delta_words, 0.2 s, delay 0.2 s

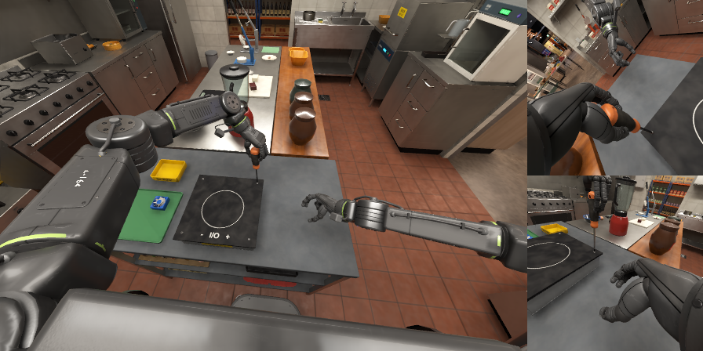R 151 548 275, -52 85 -8, -15 -1 99, 44, tips 12 11 104, 20 67 105, 5 68 105, -8 34 55, -18 33 50. L -29 468 460, -1 100 0, -94 -1 34, 26, tips 13 -18 105, 20 -56 105, 6 -57 105, -9 -36 47, -18 -35 43. Base. Head 6 51. Camera 721, 0 78 62, 100 0 0

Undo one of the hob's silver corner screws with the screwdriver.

R left 1 open 1t500500500i500500500m500500500r500500500l500500500 L down 1 near 4 ccw 46 close 15t502479494i498511497m499510496r500501500l500500500 B500500500
